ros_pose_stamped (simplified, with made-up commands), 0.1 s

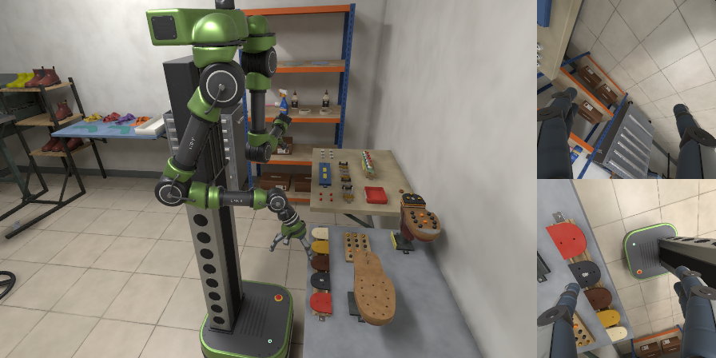R 266 -188 937, -8 5 -100, -99 14 9, 126, tips 0 -75 146, 12 74 147, -12 74 147. L 82 563 1006, -2 48 -88, -70 -63 -33, 126, tips 0 75 145, 12 -74 147, -12 -74 147. Base. Camera 367 -1005 1703, -19 86 -48, 98 19 -3
right_pose: {position: {x: 0.2657, y: -0.1883, z: 0.9368}, orientation: {x: 0.653, y: -0.756, z: -0.044, w: 0.016}}
right_gripper: {position: 0.1261}
right_thumb: {thumb_x: 0.0000, thumb_y: -0.0749, thumb_z: 0.1456}
right_index: {index_x: 0.0115, index_y: 0.0736, index_z: 0.1467}
right_middle: {middle_x: -0.0115, middle_y: 0.0736, middle_z: 0.1467}
left_pose: {position: {x: 0.0824, y: 0.5626, z: 1.0056}, orientation: {x: -0.898, y: 0.363, z: 0.101, w: 0.227}}
left_gripper: {position: 0.1261}
left_thumb: {thumb_x: 0.0000, thumb_y: 0.0752, thumb_z: 0.1454}
left_index: {index_x: 0.0115, index_y: -0.0741, index_z: 0.1465}
left_middle: {middle_x: -0.0115, middle_y: -0.0741, middle_z: 0.1465}
base: {forward: 0.0000, left: 0.0000, turn_left: 0.000}

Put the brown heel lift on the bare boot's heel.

right_pose: {position: {x: 0.2662, y: -0.1886, z: 0.9366}, orientation: {x: 0.653, y: -0.756, z: -0.044, w: 0.016}}
right_thumb: {thumb_x: 0.0000, thumb_y: -0.0748, thumb_z: 0.1456}
left_pose: {position: {x: 0.0831, y: 0.5622, z: 1.0055}, orientation: {x: -0.898, y: 0.363, z: 0.100, w: 0.226}}
base: {forward: 0.0164, left: -0.0391, turn_left: 0.022}
